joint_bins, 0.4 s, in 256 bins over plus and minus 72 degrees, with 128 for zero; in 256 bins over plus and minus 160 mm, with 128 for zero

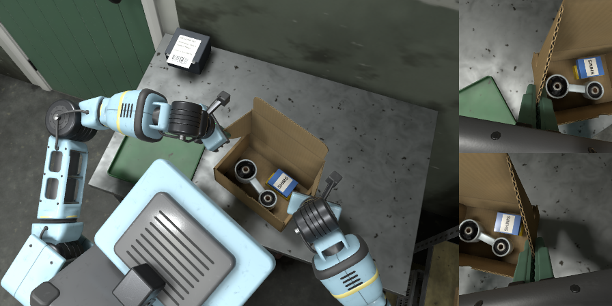R joints 138 42 -71 108 -94 95 48, 553 -174 186, 46 13 -88, 29 -96 1, 2. L joints 144 34 -81 99 -90 86 42, 577 110 186, 43 -19 -88, -43 -90 -2, 2. Torso joints 287. Base. Camera 209 -174 1161, 31 23 -92, 57 -82 -1

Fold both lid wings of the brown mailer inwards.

132 120 120 137 116 133 169 10 131 121 123 137 115 132 171 10 129 128 128 128
